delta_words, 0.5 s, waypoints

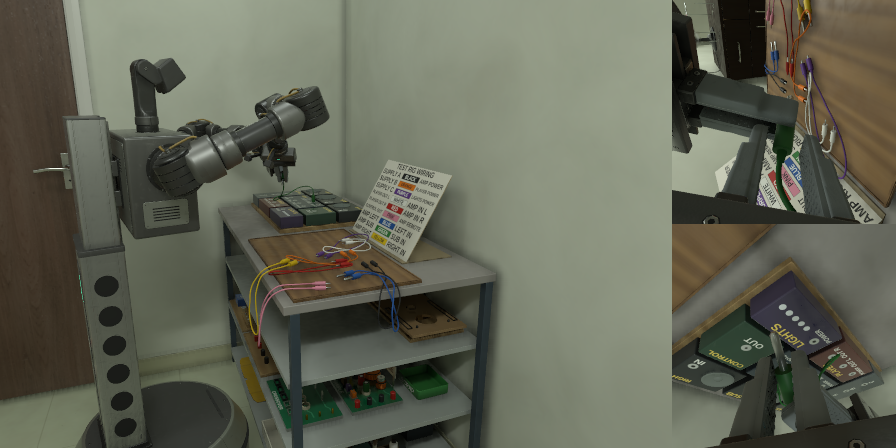R -190 281 1704, 4 85 53, -100 0 7, 14. L -195 271 1733, 44 43 -78, 3 87 50, 26. Base. Camera 501, 0 26 97, 100 0 0

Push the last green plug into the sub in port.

R left 1 tipaway 0 close 13 L right 3 down 1 near 3 tipright 1 close 8 B500500500
